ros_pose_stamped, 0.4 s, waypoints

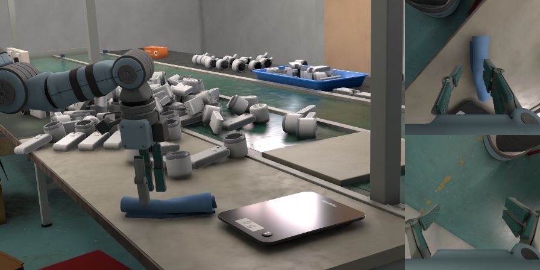R 429 -354 865, 0 0 -100, 0 100 0, 120. L 473 266 811, 0 12 -99, -4 99 12, 46. Camera 908 -738 1163, -30 93 -23, 95 29 -6
right_pose: {position: {x: 0.4294, y: -0.3545, z: 0.8649}, orientation: {x: 0.000, y: 1.000, z: 0.001, w: 0.001}}
right_gripper: {position: 0.1200}
left_pose: {position: {x: 0.4733, y: 0.2663, z: 0.8105}, orientation: {x: 0.019, y: -0.998, z: -0.060, w: 0.000}}
left_gripper: {position: 0.0456}

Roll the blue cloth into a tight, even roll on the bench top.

right_pose: {position: {x: 0.4295, y: -0.3545, z: 0.8648}, orientation: {x: 0.000, y: 1.000, z: 0.000, w: 0.001}}
left_pose: {position: {x: 0.4740, y: 0.2705, z: 0.8125}, orientation: {x: 0.023, y: -0.999, z: -0.038, w: 0.003}}
